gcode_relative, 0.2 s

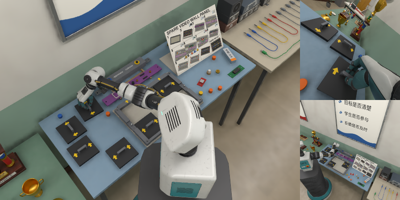R 508 -478 40, 0 0 -100, 77 64 0, 8, tips 15 35 124, 24 58 126, 6 58 125, -10 40 64, -21 39 57. Base. Camera 78 372 1367, 5 -57 -82, -100 -7 -1

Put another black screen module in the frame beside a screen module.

G91 G1 X0.0 Y0.3 Z2.9 A0.0 B0.0 C0.0 S0.0
M100 (thumb) 0.0 1.6 -0.6
M100 (index) -0.1 -1.2 -0.6
M100 (middle) 0.2 -1.2 -0.4
M100 (ring) 0.0 0.0 -1.9
M100 (little) 0.8 0.0 -1.2
